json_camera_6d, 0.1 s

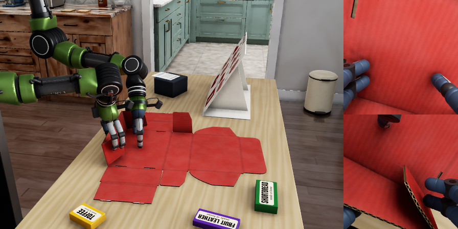R -184 91 1144, 12 92 36, 48 27 -84, 59, tips 0 -40 137, 12 38 138, -12 35 138. L -114 77 1252, 0 91 42, 15 41 -90, 82, tips 0 50 145, 12 -49 147, -12 -49 147. Base. Camera 600, 0 -91 -41
{"right": {"position": [-0.184, 0.091, 1.144], "rotation": [0.871, -0.272, 0.408, 0.476, 0.267, -0.838], "gripper": 0.059, "thumb": [0.000, -0.040, 0.137], "index": [0.012, 0.038, 0.138], "middle": [-0.012, 0.035, 0.138]}, "left": {"position": [-0.114, 0.077, 1.252], "rotation": [0.989, -0.060, 0.132, 0.145, 0.412, -0.900], "gripper": 0.082, "thumb": [0.000, 0.050, 0.145], "index": [0.012, -0.049, 0.147], "middle": [-0.012, -0.049, 0.147]}, "base": [0.000, 0.000, 0.000]}

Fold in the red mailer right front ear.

{"right": {"position": [-0.185, 0.091, 1.099], "rotation": [0.752, -0.327, 0.573, 0.647, 0.194, -0.738], "gripper": 0.058, "thumb": [0.000, -0.039, 0.137], "index": [0.012, 0.038, 0.138], "middle": [-0.012, 0.033, 0.138]}, "left": {"position": [-0.115, 0.087, 1.258], "rotation": [0.989, -0.055, 0.136, 0.147, 0.421, -0.895], "gripper": 0.089, "thumb": [0.000, 0.056, 0.145], "index": [0.012, -0.050, 0.147], "middle": [-0.012, -0.048, 0.147]}, "base": [0.000, 0.000, 0.000]}
